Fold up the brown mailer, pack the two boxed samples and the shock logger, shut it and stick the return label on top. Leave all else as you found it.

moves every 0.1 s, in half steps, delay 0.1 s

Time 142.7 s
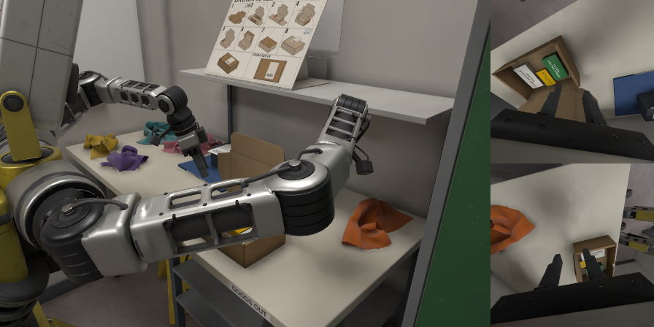C522 R543594425481597515427497431040e521553353 L474596475533594502500498600040e389546502

L496484555500560507500e486514507
L503490556500560507500e502512503
L507496555500562507500e517516501
L513498556500562507500
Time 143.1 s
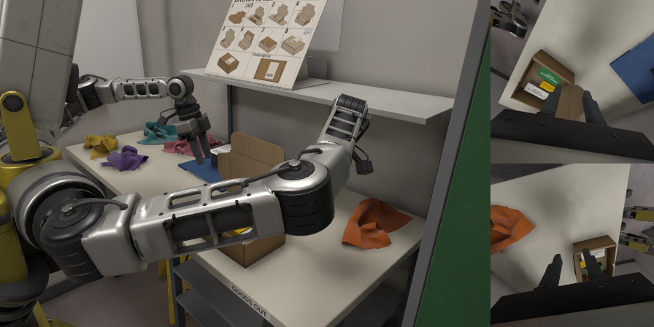C522 R543594425481597515427497431040e521553353 L474594487525596488544500590040e389550503

L514500555500560507500
L514500551502554506500
L508502531502534503500
L504502509
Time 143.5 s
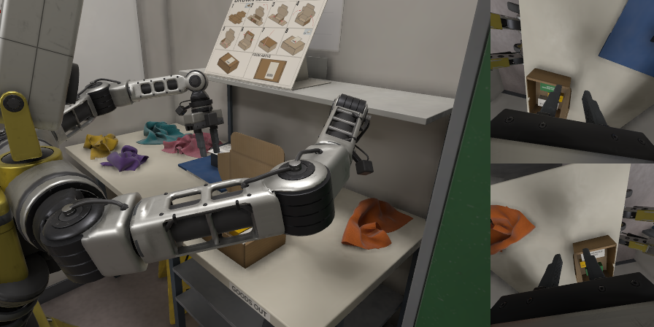C522 R543594425481597515427497431040e521553354 L477594497515597480574503568040e397552501

hold
hold
hold
hold
R500502500e502496499 Le500490500
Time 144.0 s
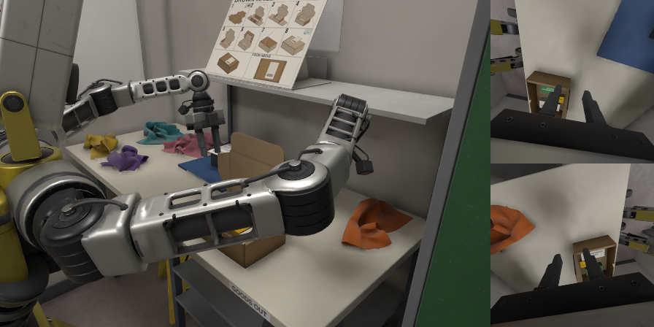C522 R543594425481597515427497431040e521553354 L477594497515597480574502567040e398552501

Re502492499 Le498486501
Re502488496 L500500500e498486504
Re502486496 Le498488504
Re502482496 Le498484504
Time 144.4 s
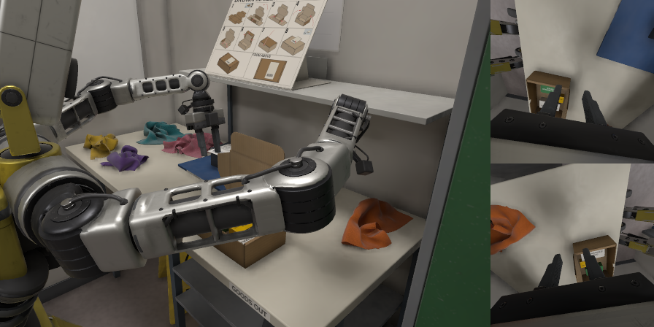C522 R543594425481597515427497431040e521551353 L477594497515597481574502567040e397549502

Re502480496 Le498482504
Re502478496 Le498480504
Re502480496 L501502502e498480504
Re502478496 L500502500e499480503
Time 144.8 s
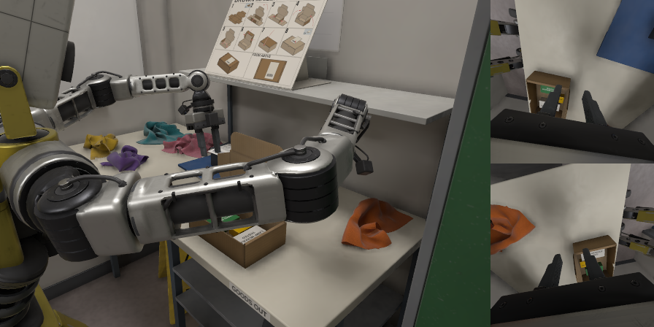C522 R543594425481597515427497431040e522546352 L477594497515597481574502567040e397545502

Re502478499 Le499482503
Re502482499 Le499484503
Re502482499 Le499482503
Re502478499 Le501480502
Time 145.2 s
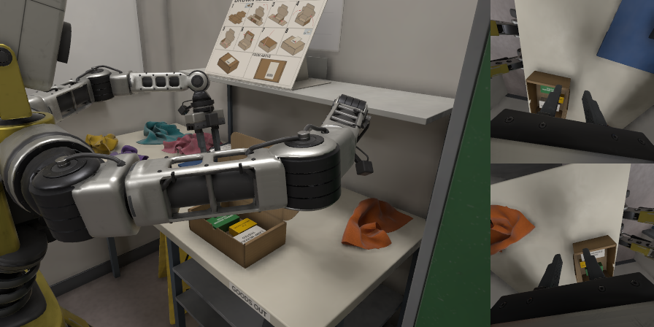C522 R543594425481597515427497431040e522542352 L477594497515597481574502567040e396541503

Re502478499 L500500500e501480502
Re502478499 Le501478502
Re501474502 Le501474502
R500500500e501476502 L500500500e503478501
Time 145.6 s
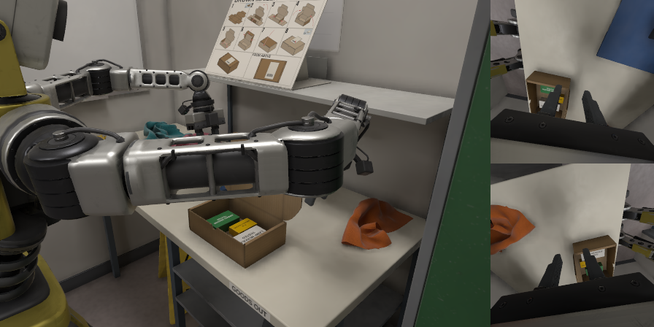C522 R543594425481597515427497431040e522537352 L477594497515597481574502567040e397536503

Re501482502 Le500486500
hold
R500498500e500492500 L500498500e500492500
hold
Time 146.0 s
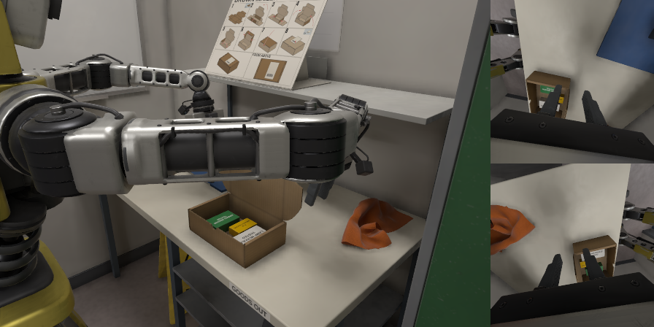C522 R543594425481597515427497431040e523534352 L477594497515597481574502567040e397534503

hold
hold
hold
R498500501501500502500 L502498499
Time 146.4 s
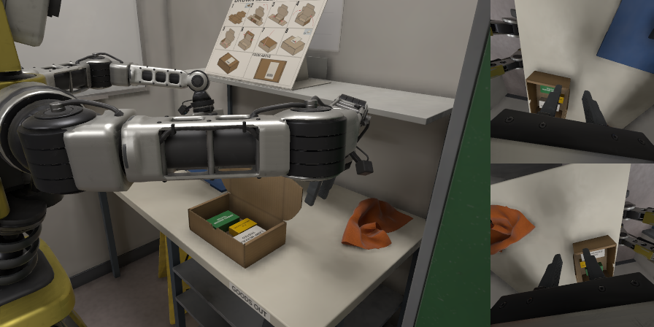C522 R543594425481597515427497431040e523534352 L477594497515597481574502567040e397534503

R490506511510500508500 L511500488
R482512524518502517500 L521502477
R477516527523502521500 L526504474
R477516527523502521500 L527504473
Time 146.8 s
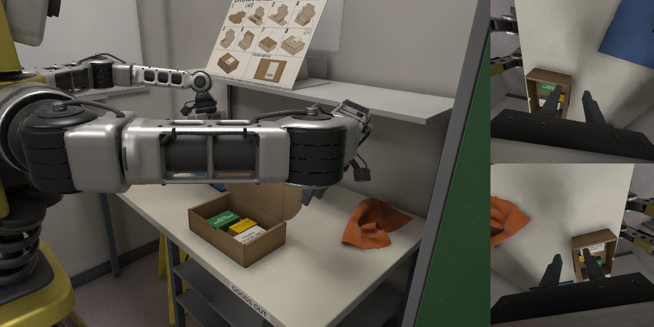C522 R539596429471592526427497432040e523538351 L480594493515597481574502567040e400534502

R477516527523502521500 L526504471
R479514526522502519472 L524502475500500500472
R487508516514502510500 L515500486
R496500505505500504500 L504500495
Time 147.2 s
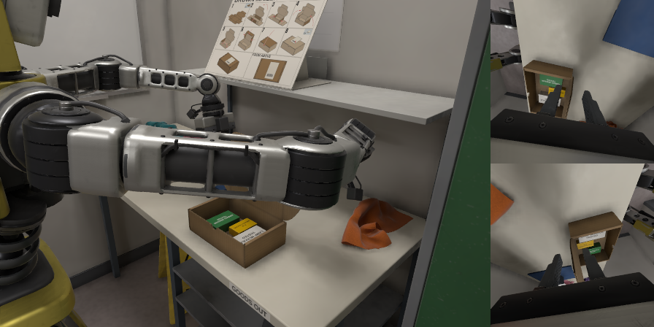C522 R535599434461583539427498432012e522543350 L485595488515597481574502567040e405535500

hold
hold
hold
hold
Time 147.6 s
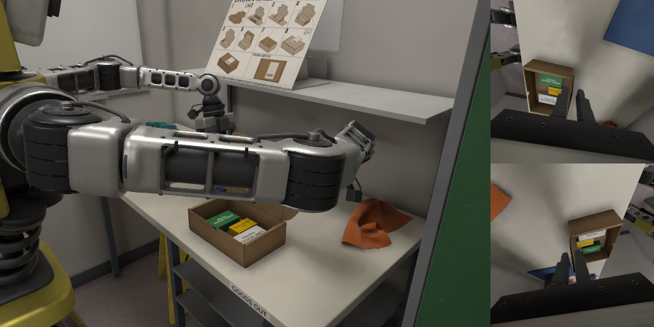C522 R535599434460583540427498432012e522543350 L485595488515597481574502567012e405535500

hold
R500500500500500500488 L500500500500500500488
hold
hold
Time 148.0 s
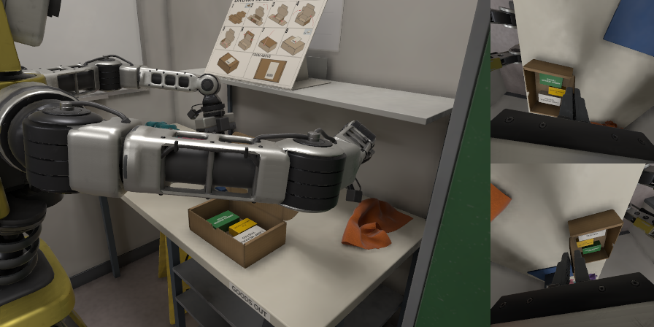C522 R535599434460583540427498432002e522543350 L485595488515597481574502567002e405535500

hold
R497500499500504500500 L499500498500498500500
R492502495501520497500 L496500493502480499500
R486502490502538496500e498486442 L491500489503460498500e479482509
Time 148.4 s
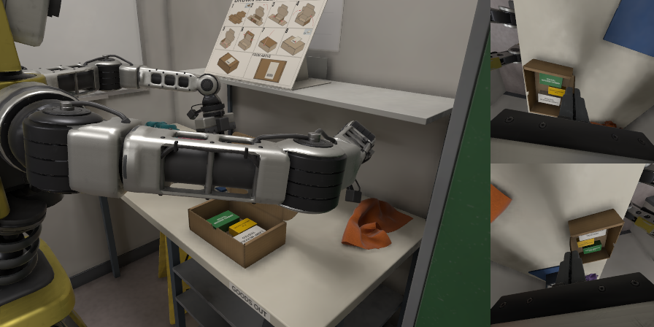C522 R535599434464583542422498437002e522543347 L485595488517597482570501572002e404534500

R481502489502548496500 L490500485503452498500
R482502490502548496500 L490500485502450499500
R481502493503548498500 L492500484501450497500
R480504494503548498500 L494500483502450496500
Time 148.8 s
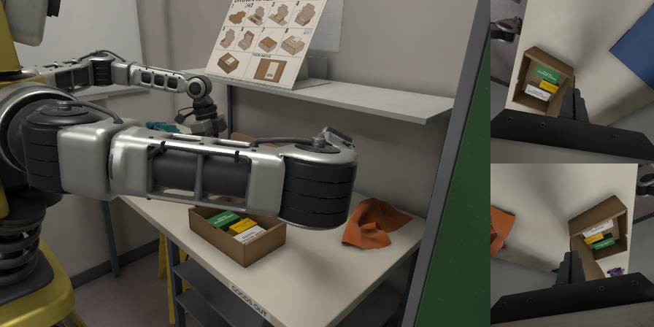C522 R531599432484582554405502469002e520540334 L482595485524597492539498592002e399531502

R481504496503548498500 L495502482502452496500
R480504499503548498500 L497502481501452497500e505484497
R478504500503548498500 L500502481499450496500e507482496
R479506501504548499500 L500502481499450496500
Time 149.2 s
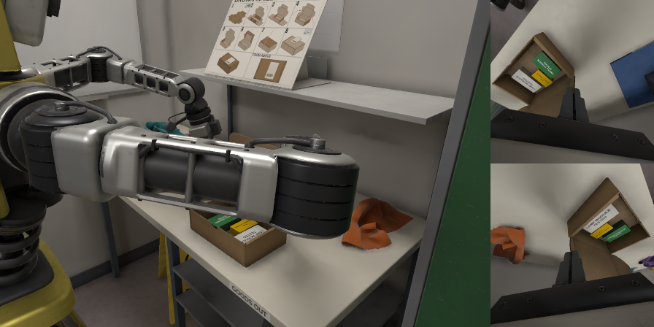C522 R526599431507580559400504505002e519538328 L481595481529596503503496600002e399528502

R481506503504548499500 L502502482499450496500
R480506506504548499500 L502502482499452496500
R482506509504548499500e509514535 L505502482499452496500
R483506511506548501500 L506502484498452494500
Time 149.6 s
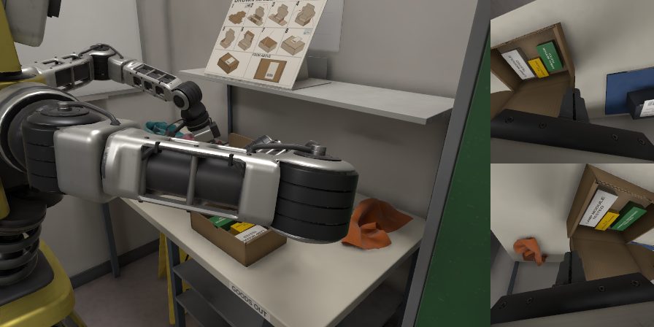C522 R522600432528578556409504541002e520541332 L482596477529594514467496594002e403527500

R484506513506548501500 L508502483498452494500
R485506514507548500500 L511502483498450494500
R488506515507548500500 L511502483497452492500e531496482
R488508515509544499500 L509504485501456490500e530498483
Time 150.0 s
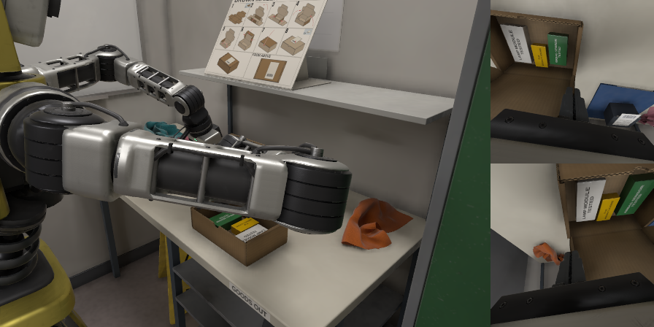C522 R518600434547575547429500571002e521547344 L484596473527593524435499576002e410527497

R489514505517528489500 L499512484510472482500e516506492
R488522493522510479500 L487518484521490474500e504510499
R488528486525502472500 L481524481526500471500e504512499
R488530486525500472500 L482526483526502471500
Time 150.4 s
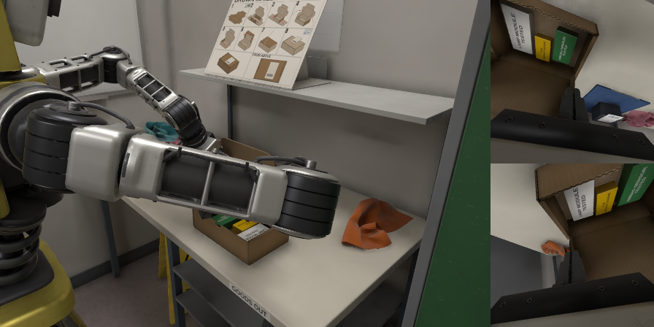C522 R515604434562559552438497578002e520554347 L482600470539583540426502567002e412528495

R490530488525500472500 L485528484526500471500
R491530489525502472500e485548503 L486530485525500472500
R493532493525502472500e483546511 L487532487525500472500
R496530493524500475500e480544510 L491530489524500475520
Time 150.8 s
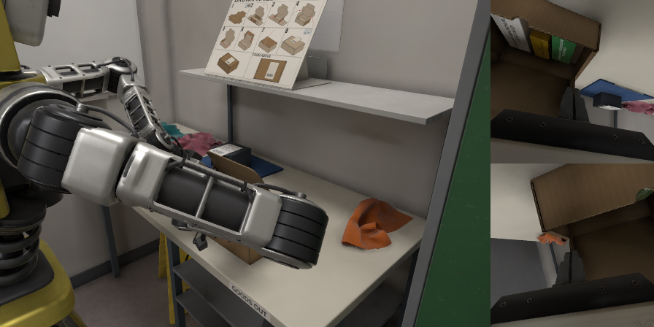C522 R513610432573532561437494578002e516565348 L479606467556562555427505568002e418537492

R497518495513500484500 L495518492513500484500
R499508498 L498506497
R500502500
L496496498
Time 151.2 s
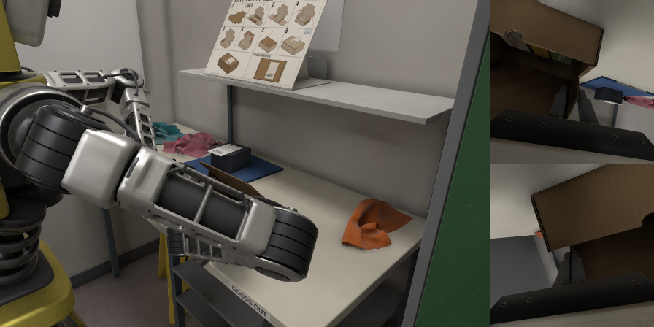C522 R512612431574522563437494577002e515569348 L478608466560554559427506569022e420541490

L475476476e505488497
L453456457501504504500e505482497
Re500500500 L452456470500518519500e486454512
L460464497502534537500
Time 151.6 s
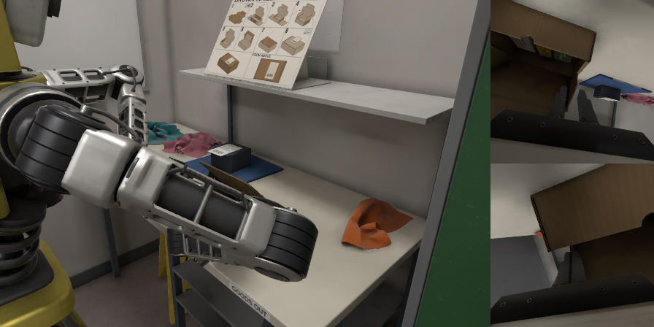C522 R512612431574522563437494577002e515569348 L470601460560558555431502573022e419536491

L467466512503542546500
L471466514503542546528
L481466515503544546500
L489464517501546545500e433418508
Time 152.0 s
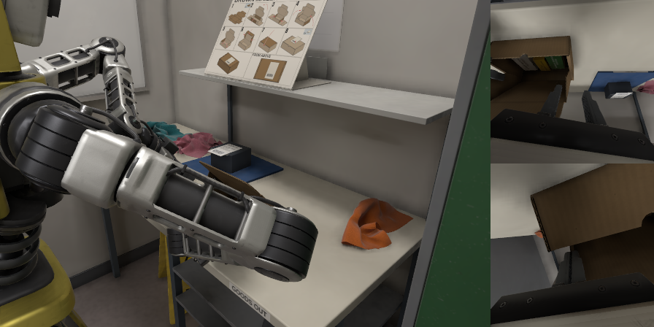C522 R512612431574522563437494577002e515569348 L464594463552576539461481590050e405517497

L500460519498546542500e438424500
L510458520497548540500
L518458520496550538500
L525460520496550538520
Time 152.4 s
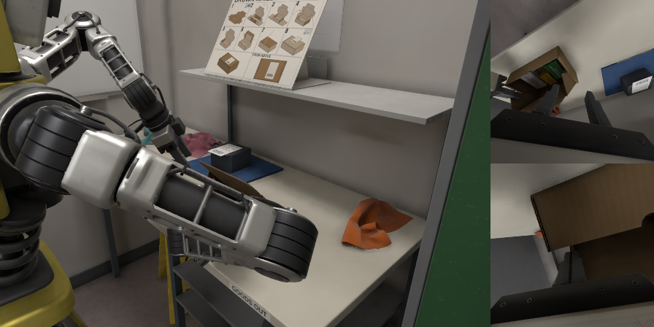C522 R512612431574522563437494577002e515569348 L465586466540589523497476597050e396506497

L528466513496550538500
L534474501496550538500
L555488481495548532500
L574500459495544525500
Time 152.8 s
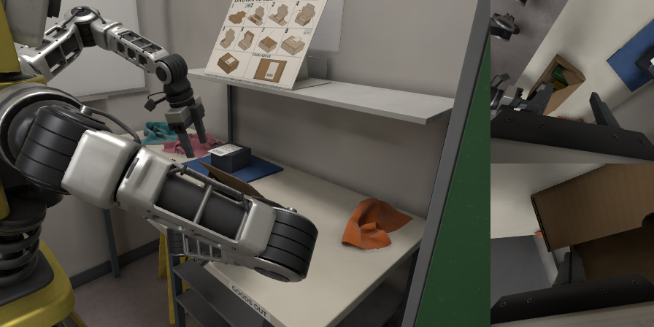C522 R512612431575522563437494577002e515569348 L472579468520598509537484591070e398503495

L580510448496540519500
L580516443498536518500e599532443
L578518444496536517500e597536432
L575516446497532514500e586542430
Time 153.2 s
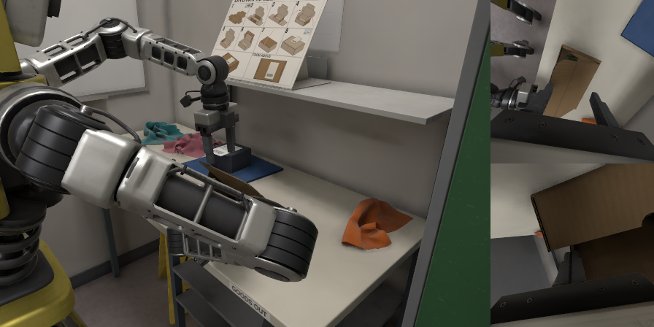C522 R512612431575522563437494577002e515569348 L491582455504600501567497574070e424512481

L546512468498520508500e552526452
L515504490e518510484
hold
hold
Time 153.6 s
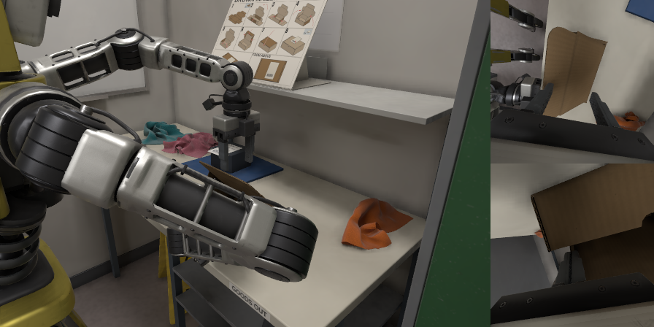C522 R512612431575522563437494577002e515569348 L497583450500600500574500568070e431516475

hold
L501500502
hold
L501502502
hold
L501500502
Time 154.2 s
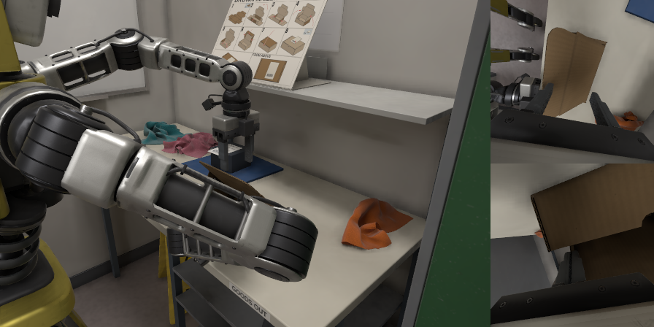C522 R512612431574522563437494577002e515569348 L497583451500600500573500568070e431516475

hold
hold
L490510492
L480520484
L479530483
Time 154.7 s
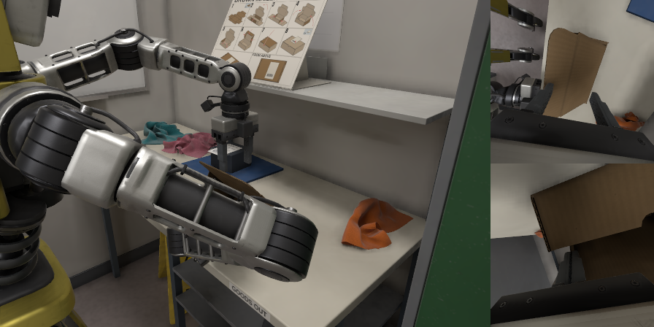C522 R512612431574522563436494577002e515569348 L496585449501600500573499568069e430516476

L482536483
L487540487e503510501
L490540492501500502495e503508498
L494538494502500499500
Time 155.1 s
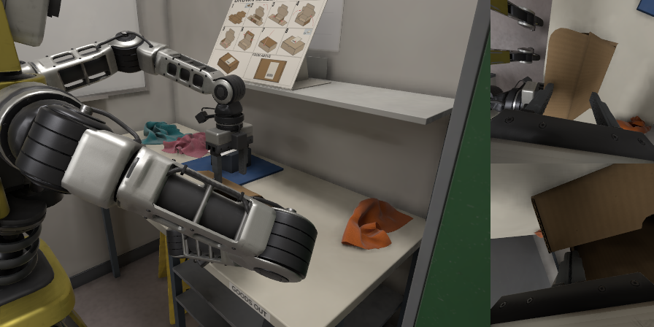C522 R512613431575521563436494577002e515569348 L493592447500600500573500568066e430518477

L499536498504500495494
L502536503506500494500
L506534506507502493496
L508530509509502492500
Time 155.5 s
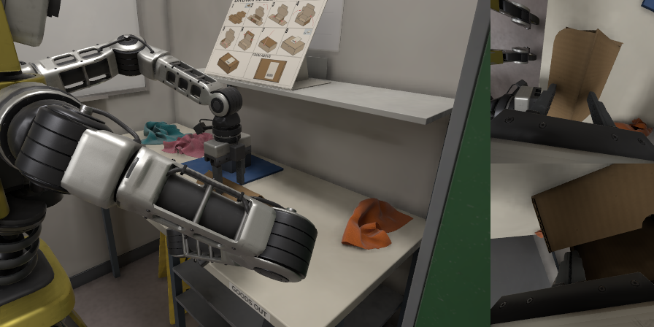C522 R512612431575522563437494577002e515569348 L493598447504600504573494568056e431520477

L509524511511500491495
L509520511510500489500
L512522511508500490500
L508518509506500494500
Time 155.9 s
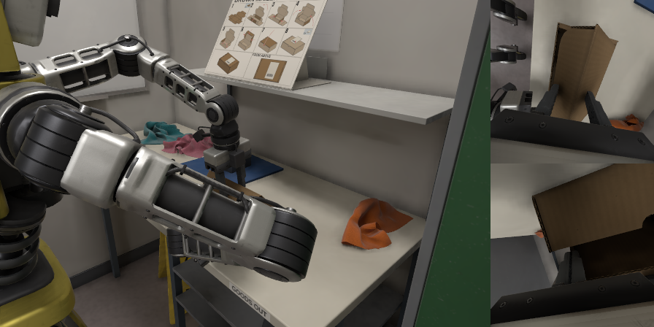C522 R512612431575522563437494577002e515569348 L495602449512599510573484567051e431520476

R500500500501500502511
hold
L502506503500500500497
R500500500498500501500 L502504503500500500509
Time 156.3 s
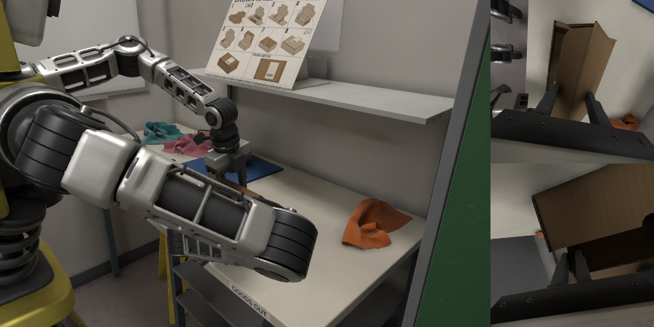C522 R512612431575522563437494577013e515569348 L496602449513599511573483567050e431520476

R495500496
R470490472495494496500
R450482442493490493500e500494464
R474474426495492496500e505474442
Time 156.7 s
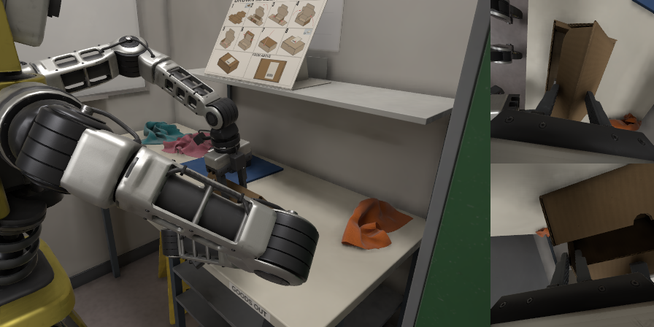C522 R507610425573523565434498575013e515568344 L496602449513599511573483567051e431520476

R511470429e507458426
R518480455
R509494485
hold
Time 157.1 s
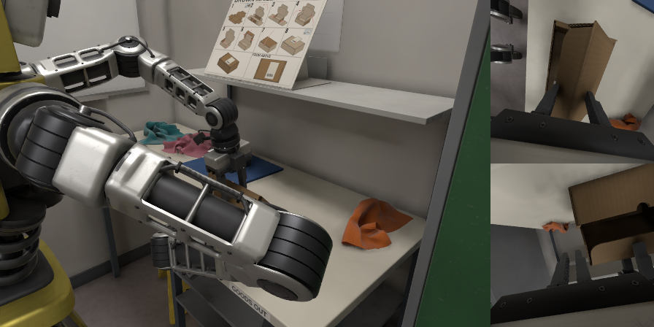C522 R508606415572523566433498574013e515562333 L496602449513599511573483567051e431520476

hold
hold
hold
R520502494482492505527 L498516501509500492500
R537504488464482511500 L495526496518500484500e506482484
